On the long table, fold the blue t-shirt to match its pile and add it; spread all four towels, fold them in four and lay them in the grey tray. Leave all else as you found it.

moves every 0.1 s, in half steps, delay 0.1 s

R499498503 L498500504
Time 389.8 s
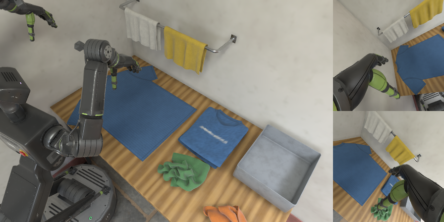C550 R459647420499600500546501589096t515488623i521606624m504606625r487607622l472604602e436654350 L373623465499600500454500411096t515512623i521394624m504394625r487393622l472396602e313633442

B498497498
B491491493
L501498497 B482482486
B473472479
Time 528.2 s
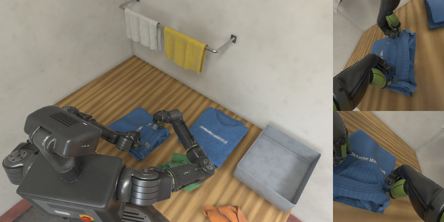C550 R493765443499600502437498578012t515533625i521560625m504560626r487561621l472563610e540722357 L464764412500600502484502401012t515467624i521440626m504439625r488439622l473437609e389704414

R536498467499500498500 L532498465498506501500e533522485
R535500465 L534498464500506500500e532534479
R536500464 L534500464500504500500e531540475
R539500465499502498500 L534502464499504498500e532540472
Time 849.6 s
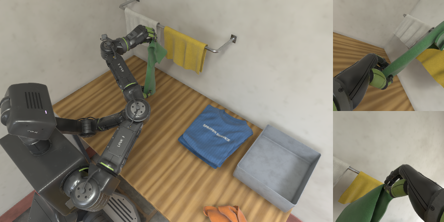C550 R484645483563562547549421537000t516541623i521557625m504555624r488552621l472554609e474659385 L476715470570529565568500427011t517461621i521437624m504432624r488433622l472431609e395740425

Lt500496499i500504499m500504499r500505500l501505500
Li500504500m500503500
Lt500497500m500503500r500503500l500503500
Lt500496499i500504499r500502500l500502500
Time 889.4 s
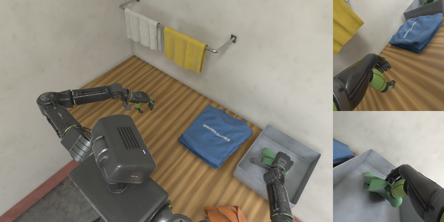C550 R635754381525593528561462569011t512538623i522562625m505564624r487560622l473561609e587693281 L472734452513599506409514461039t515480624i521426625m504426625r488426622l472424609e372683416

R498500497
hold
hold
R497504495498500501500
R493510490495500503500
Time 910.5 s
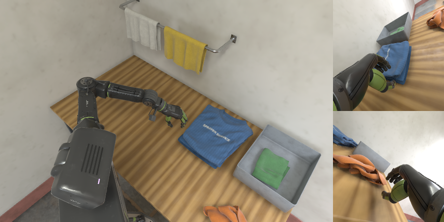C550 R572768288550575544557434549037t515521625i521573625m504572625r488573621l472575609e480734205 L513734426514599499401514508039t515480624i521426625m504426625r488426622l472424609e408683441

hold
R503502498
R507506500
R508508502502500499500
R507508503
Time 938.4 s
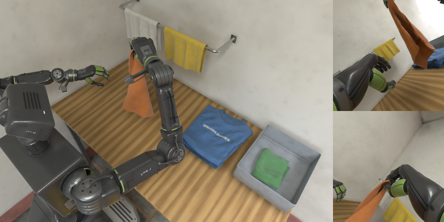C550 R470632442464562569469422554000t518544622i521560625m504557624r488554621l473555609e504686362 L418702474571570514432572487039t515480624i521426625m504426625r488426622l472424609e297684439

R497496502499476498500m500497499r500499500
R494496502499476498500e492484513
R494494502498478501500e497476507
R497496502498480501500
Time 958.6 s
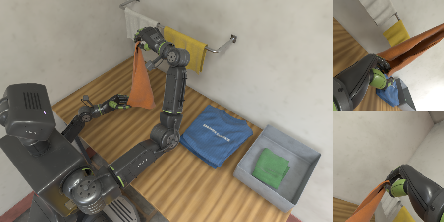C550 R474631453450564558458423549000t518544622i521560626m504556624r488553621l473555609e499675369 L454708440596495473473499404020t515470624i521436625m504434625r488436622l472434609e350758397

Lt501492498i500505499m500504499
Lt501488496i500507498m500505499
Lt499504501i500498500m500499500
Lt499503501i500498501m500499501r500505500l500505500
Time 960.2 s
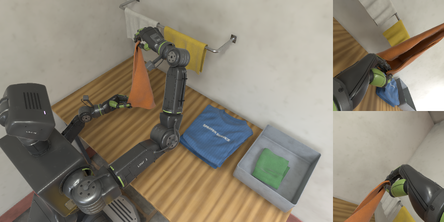C550 R474631453450564558458423549000t518544622i521560626m504556624r488553621l473555609e499675369 L454708440596495473473499404001t516458622i521442625m504442624r488444622l472442609e350758397

Ll500502500
hold
Lt501487495
Lm500503499
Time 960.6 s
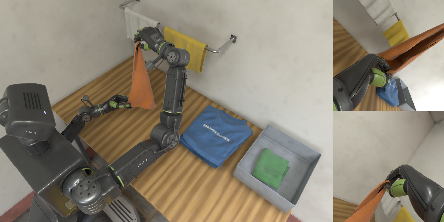C550 R474631453450564558458423549000t518544622i521560626m504556624r488553621l473555609e499675369 L454708440596495473473499404001t515458622i520441625m504442624r488445622l472444609e350758397

Lr500501500
Li500510497
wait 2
Lm501503499
hold
R498498497501500497500 L498498501504500502500l501501500
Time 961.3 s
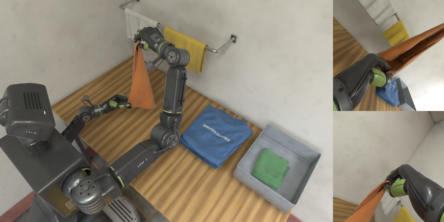C550 R474631453450564558458423549000t518544622i521560626m504556624r488553621l473555609e499675369 L454708440596495473473499404001t516458622i521442625m504443624r488446622l472444609e350758397

R501498494499498496500 L492496510506500506500t501486495m500503499
R503498493501494494500 L488494518510500508500
R503498493500494493500 L484492520511500510500r500501500
R503500493500494493500 L485492522512500511500i500511496m500504499
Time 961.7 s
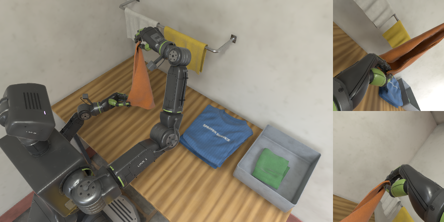C550 R474631452451566556454425547000t519544622i521560626m504556624r488553621l473555609e499673369 L452708444596502473473504404001t516458623i521441625m504443624r488446622l473445609e347756403

R505500492502494492500 L485492522512500511500t501486494l500501500
R506502491501494490500 L485492522512500511500
R508502490499494491500 L485490522513500513500i499512496m500504498r500501500
R508504490499494491500 L485490524513500513500
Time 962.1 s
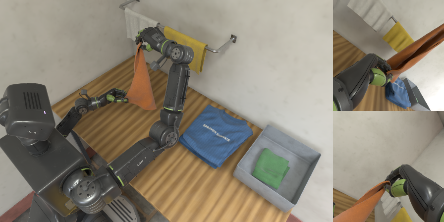C550 R476632450452569554446428544000t519544622i521560626m504556624r488553621l473555609e498671369 L448706449595515474472511405000t516458623i521442625m504443625r488447622l473446609e344753413

R508504490501492490500 L485490524515500512500
R507508488501492490500 L484490527516500513500t501485494
R508508487500492488500 L484490527517502515500
R511510488500492488500 L484488527518500517500
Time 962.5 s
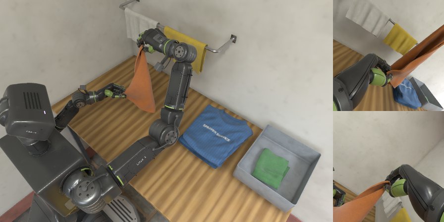C550 R478634448455573551438433541000t519544622i521560626m504556624r488553621l473555609e498668369 L445705456593528476470520407000t516458623i521442625m504444624r488448622l473446609e339748423

R511510488501492487500 L485488529518500517500
R512514485501490487500 L487486528519500518500
R513514484500490486500 L487486528519500518500
R515516483500490486500t498513495 L488488529519500518500
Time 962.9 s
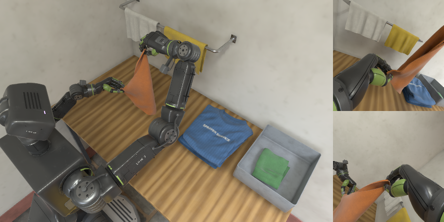C550 R481638446458577549430439536000t519544622i521560626m504555624r488553621l473555609e498666368 L442704462589541480467527410000t516458623i521442625m504444624r488448622l473446609e335740433

R517518482499488484500 L489488531520500520500
R518524481500486481500m500498499l500499500 L489486531523500521500
R519532478500486481500i499487496 L491484530522502519500
R521538477500486481500r500499500 L491484530520502520500
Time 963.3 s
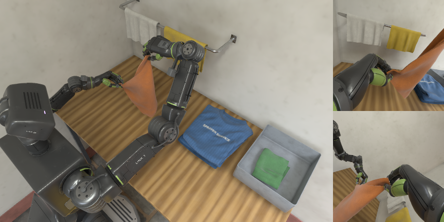C550 R485643443464582545419448529000t519544622i521560626m504555624r488553621l473555609e498664368 L440702470581557488462536415000t516458623i521442625m504444624r488448622l473446609e332731442

R523544477501486480500m500497499e513500484 L493484529523500521500
R521546477501486480500e521498477 L494484528523500521500
R521548477500486481500t498514494l500499500e516504480 L495486525522500519500
R517548479501486483500i500487495 L495486522522500519500
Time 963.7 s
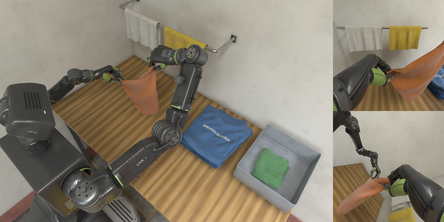C550 R491655438472586542409462518000t519544623i520559626m504554624r488552621l473554609e502665364 L438700477570571499455544422000t517458623i521442625m504444624r488448622l473446609e332723449

R513548484501486483500 L497486521520500520500
R511548488500486481500 L498486518519500518500
R507546488500486481500t498514494 L499486513518500517500
R505546490499488484500 L498488511517500515500
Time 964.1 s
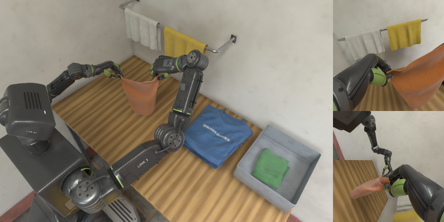C550 R493666436480590539404474508000t520544623i521559626m504554624r488552621l473554609e503669363 L437698482560579510448548429000t517458623i521442625m504444624r488448622l473446609e333716453

R505544490500488486500 L498488511517500515500
R506544491502488484500 L498488508516500513500
R505544492502490484500 L500488507513500513500
R505542492500490486500 L500490507513500513500
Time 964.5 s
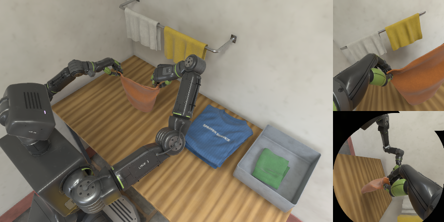C550 R494676435487591539401485500000t520544623i521559626m504554624r488552621l473554609e504674362 L437696485551584519443549434000t517458623i521442626m504444624r488448622l473446609e335713456

R503540493498490487500 L499490506513500513500
R503538493500490488500e504510495 L499490503512502511500
R501538494500492488500e508506487 L499492503511502510500
R501536494500492488500e507504486 L501490502511500510500
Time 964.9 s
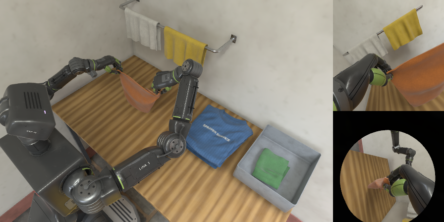C550 R495685434493593537400495493000t520544623i521559626m504554624r488552621l473554609e505677361 L436694487545586526439550439000t517458623i521442626m504444624r488448622l473446609e337710458

R501534494501492490500 L501492502511500510500
R499534496501492490500 L501492502511500510500
R499534496501492490500 L500490500510500508500
R499530496502494492500 L500494500507500507500
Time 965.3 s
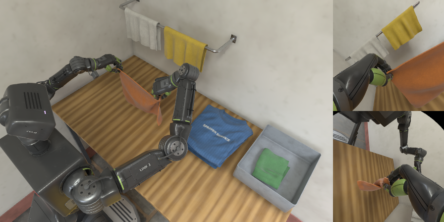C550 R495693434497593537401501488000t520544623i521559626m504554624r488552621l473554609e506680359 L436693488539586531435550443000t517458623i521442626m504444624r488448622l473446609e339708459

L499496498505500504500
hold
hold
hold
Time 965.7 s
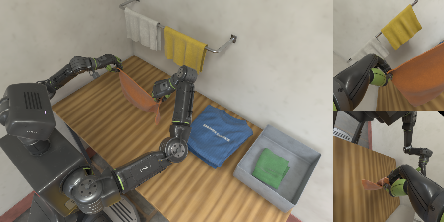C550 R495694434498593538401503487000t520544623i521559626m504554624r488552621l473554609e507681359 L436693488538586533435550444000t517458623i521442626m504444624r488448622l473446609e339708459

hold
hold
hold
hold
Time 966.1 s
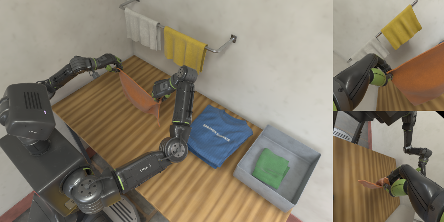C550 R495694434498593538401503487000t520544623i521559626m504554624r488552621l473554609e507681359 L436693488538586533435550444000t517458623i521442626m504444624r488448622l473446609e339708459

hold
hold
hold
hold
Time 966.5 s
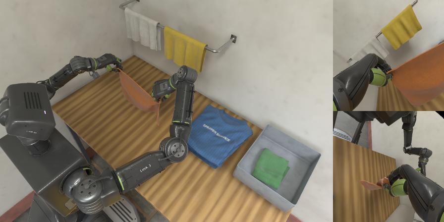C550 R495694434498593538401503487000t520544623i521559626m504554624r488552621l473554609e507681359 L436693488538586533435550444000t517458623i521442626m504444624r488448622l473446609e339708459

hold
hold
hold
hold
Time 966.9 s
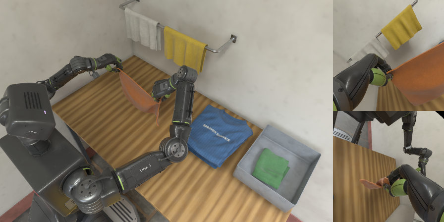C550 R495694434498593538401503487000t520544623i521559626m504554624r488552621l473554609e507681359 L436693488538586533435550444000t517458623i521442626m504444624r488448622l473446609e339708459

hold
hold
hold
hold
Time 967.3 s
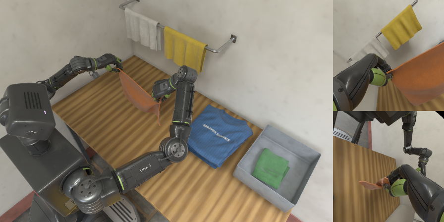C550 R495694434498593538401503487000t520544623i521559626m504554624r488552621l473554609e507681359 L436693488538586533435550444000t517458623i521442626m504444624r488448622l473446609e339708459

hold
hold
hold
hold
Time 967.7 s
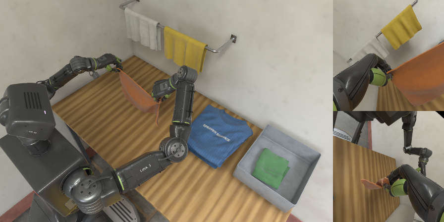C550 R495694434498593538401503487000t520544623i521559626m504554624r488552621l473554609e507681359 L436693488538586533435550444000t517458623i521442626m504444624r488448622l473446609e339708459

hold
hold
hold
hold
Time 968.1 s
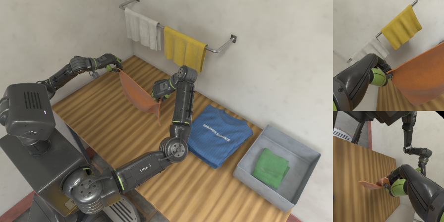C550 R495694434498593538401503487000t520544623i521559626m504554624r488552621l473554609e507681359 L436693488538586533435550444000t517458623i521442626m504444624r488448622l473446609e339708459

hold
hold
hold
hold
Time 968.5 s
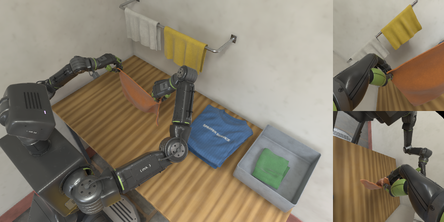C550 R495694434498593538401503487000t520544623i521559626m504554624r488552621l473554609e507681359 L436693488538586533435550444000t517458623i521442626m504444624r488448622l473446609e339708459

hold
hold
hold
hold
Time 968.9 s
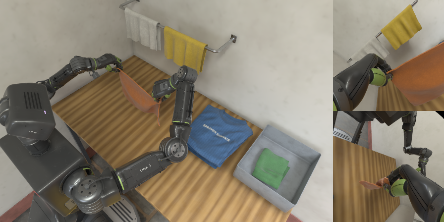C550 R495694434498593538401503487000t520544623i521559626m504554624r488552621l473554609e507681359 L436693488538586533435550444000t517458623i521442626m504444624r488448622l473446609e339708459

hold
hold
R509506506501498497500 L510504508
R516512518504498495500 L519512518
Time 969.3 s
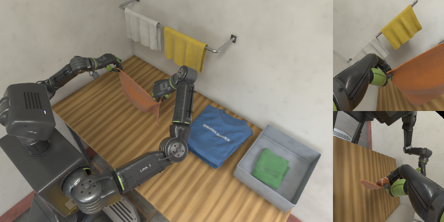C550 R496695434498592538401504486000t520544623i521559626m504554624r488552621l473554609e506681359 L437694489538586533435550444000t517458623i521442626m504444624r488448622l473446609e340708459

R520516523506500494500 L523516523
R519518521506500494500 L521516522
R515518516507500496500 L518516517500500500500
R510520512507500496500 L514520510
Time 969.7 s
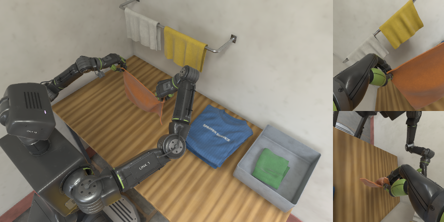C550 R500699440501591542401508486000t520544623i521559626m504554624r488552621l473554609e505681362 L442698494538587533434550443000t517458623i521442626m504444624r488448622l473446609e343710459

R509524506504500495500 L509524506
R504526502504500495500 L504526502
R501530497 L499530498
R497536492500500500500 L496534493
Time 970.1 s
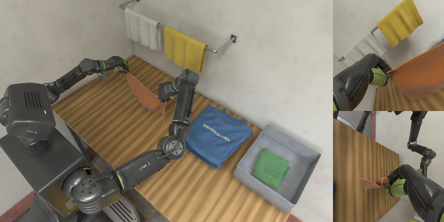C550 R501707441504590544402511487000t520544623i521559626m504554624r488552621l473554609e505684361 L443705495538587533434550444000t517458623i521442626m504444624r488448622l473446609e343713458

R495540489499500503500 L493540490e481514489
R492544488498500504500 L491544487e477514486
R491544487 L489544483
R490544485497500502500 L486544483
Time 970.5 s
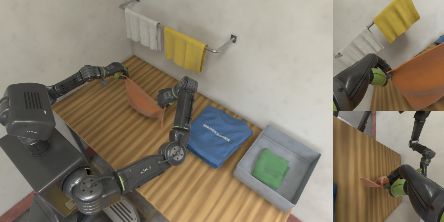C550 R500717439502590543401509487000t520544623i521559626m504554624r488552621l473554609e506691358 L441715493538587533434550444000t517458623i521442626m504444624r488448622l473446609e338716455

R488544482 L485544481
R484546479497500502500 L483546478
R481544474498500504500e508530476 L480546473
R479544471498500504500 L476544470
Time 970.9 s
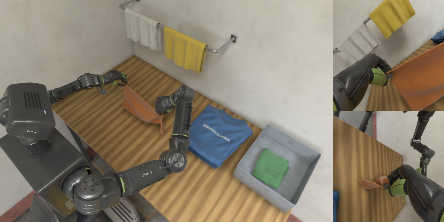C550 R496727435501591540401507486000t520544623i521559626m504554624r488552621l473554609e507698353 L437726488538586533434550444000t517458623i521442626m504444624r488448622l473446609e331720450

R475544469 L475544469
R475544469497500502500 L474544467
R476544468 L472546468
R475544469498498504500 L474544467
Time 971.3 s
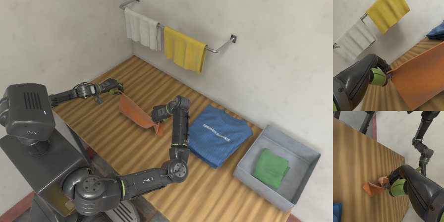C550 R490737428499592539401505486000t520544623i521559626m504554624r488552621l473554609e508706347 L431736482538586533434550444000t517458623i521442626m504444624r488448622l473446609e323723444

R474544467498498504500 L474544467
R474542467497500502500 L472542468
R474540467497500502500 L471540466
R473540465498500504500 L471540466
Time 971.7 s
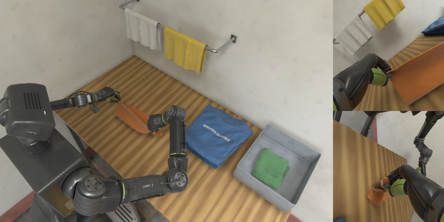C550 R485745422497593537401503486000t520544623i521559626m504554624r488552621l473554609e508713340 L426744476538586533434550444000t517458623i521442626m504444624r488448622l473446609e315725438

R474538467498500504500 L474538467e471502471
R475536466497500502500 L474536467
R475534469 L475534469
R475534469498500501500 L475534469
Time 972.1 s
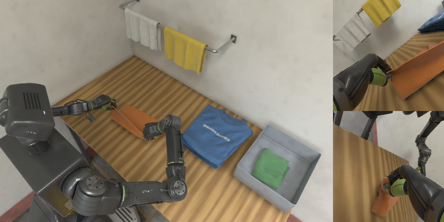C550 R479755415496594535401501486000t520544623i521559626m504554624r488552621l473554609e507718333 L419753468538586533434550444000t517458623i521442626m504444624r488448622l473446609e309726430

R476532470498500504500 L476532470
R479530471 L476530470
R480526473498500501500 L478528474
R478524474498500501500 L478524474m500504499
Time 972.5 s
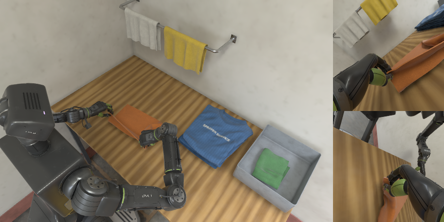C550 R474760409495594534401499486000t520544623i521559626m504554624r488552621l473554609e506722328 L415759463538586533434550444000t517458623i521442626m504444624r488448622l473446609e304727423

R479524475e499506479 L479524475
R482522476498500501500 L480522477
R482520476 L482520476l500501500
R483518478 L482518476i500512496m501504498r500501500
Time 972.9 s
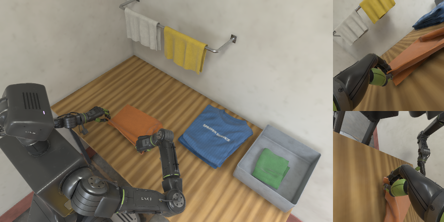C550 R470766404494594532401498486000t520544623i521559626m504554624r488552621l473554609e506723323 L410764458538587533434550444000t517458623i521442625m504444625r488448622l473446609e301728415

R483516478 L481516479
R481516479 L481516479e486498475
R481516479 L482516480
R485514481 L485514481
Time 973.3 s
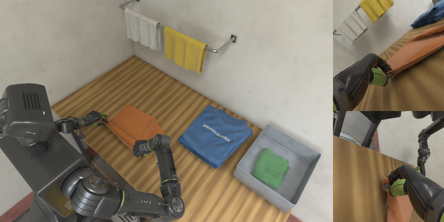C550 R466770400494594532401499486000t520544623i521559626m504554624r488552621l473554609e505726319 L406769453538587533434550444000t518458623i521442626m505444625r488449622l473447609e298728409

R492506488 L491506487
R497502495
hold
L500500500
